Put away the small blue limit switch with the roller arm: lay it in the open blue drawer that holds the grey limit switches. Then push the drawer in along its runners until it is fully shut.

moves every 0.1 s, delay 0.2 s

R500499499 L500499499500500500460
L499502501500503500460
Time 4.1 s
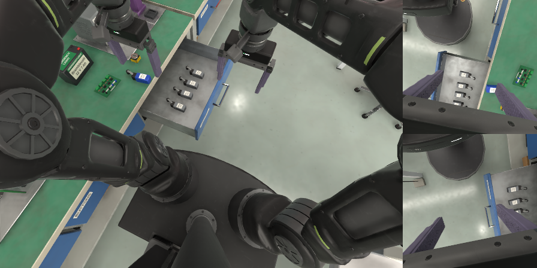C569 R528617335500600500408500540110e559535258 L454611346500600500408500540110e456532262

L497507505500507500460
R501500499 L494512510500511500500
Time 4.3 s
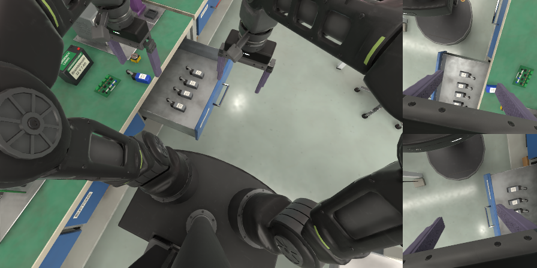C569 R528617335500600500408500540110e559535258 L454611346500600500409500541110e456532262

L492515514500515500467
L491517516501517500500
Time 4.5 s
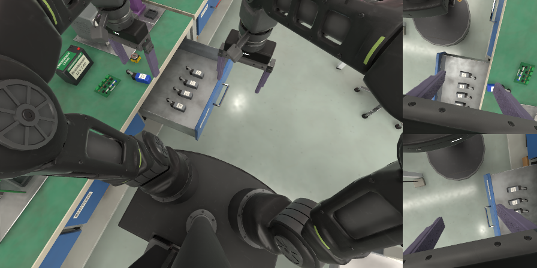C569 R528617335500600500408500540110e559535258 L453614348500600500412500547096e454532264

L491519517501518500500
L490519517501519500500
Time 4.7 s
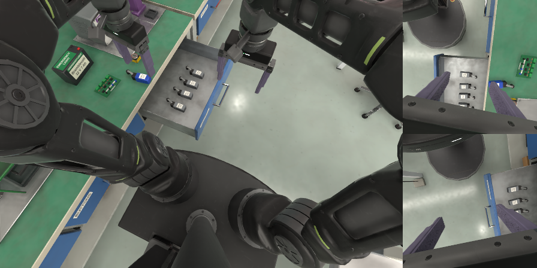C569 R528617335500600500408500540110e559535258 L451618351500600499418501558078e452532268

L491518516501519500500
L491518516501518501500
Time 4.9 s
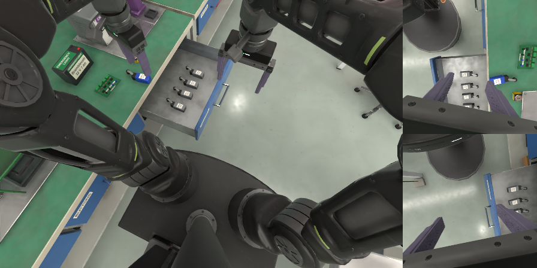C569 R528617335500600500408500540110e559535258 L449622355500600500427501569067e449532272

L490518516500518501500
L490518517500518500500
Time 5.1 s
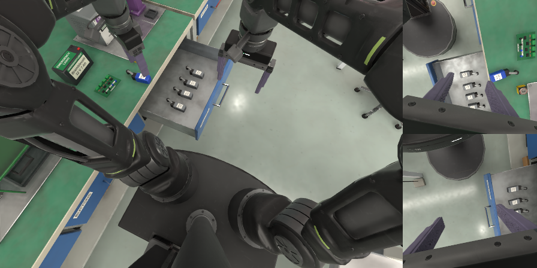C569 R528617335500600500408500540110e559535258 L446627360500600500441500581067e445533279

L491519517501518500500
L491519516501518500500
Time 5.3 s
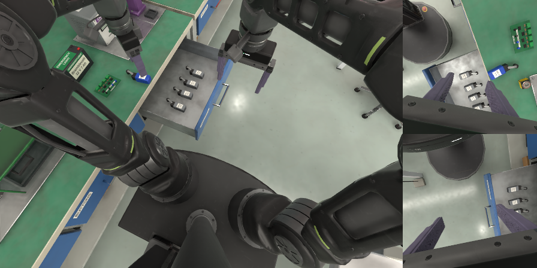C569 R528617335500600500408500540110e559535258 L444631363500600499450501587067e443534282

L490520517501518500500
L489521518501518500500
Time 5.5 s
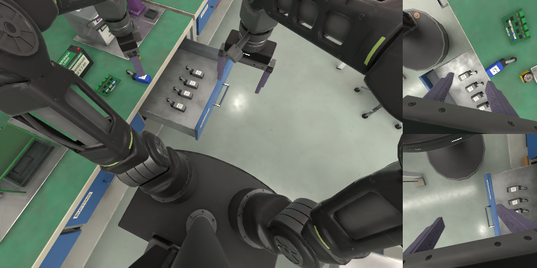C569 R528617335500600500408500540110e559535257 L442635367500600499463501593067e441535287

L490521517501518500500
L490522518501518501500
